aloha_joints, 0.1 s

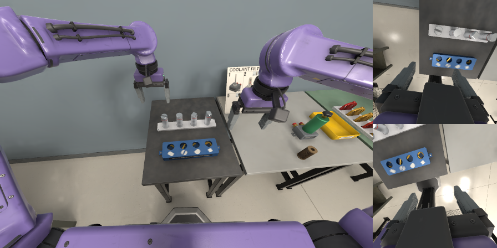R joints 151 55 60 120 -14 -115 96, 370 -198 332, 0 0 -100, 0 -100 0, 94. L joints 146 11 34 81 0 -91 59, 533 119 306, 0 0 -100, 0 -100 0, 94. Torso joints 776. Camera 121 0 637, 64 -1 -77, -2 -100 0
[2.553, 0.186, 0.598, 1.414, 0.001, -1.586, 1.032, 1.00, 2.628, 0.954, 1.044, 2.096, -0.236, -2.004, 1.667, 1.00, 0.776]

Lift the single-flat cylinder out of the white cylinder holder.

[2.554, 0.186, 0.599, 1.414, 0.001, -1.586, 1.033, 1.00, 2.629, 0.957, 1.043, 2.097, -0.237, -2.005, 1.667, 1.00, 0.776]
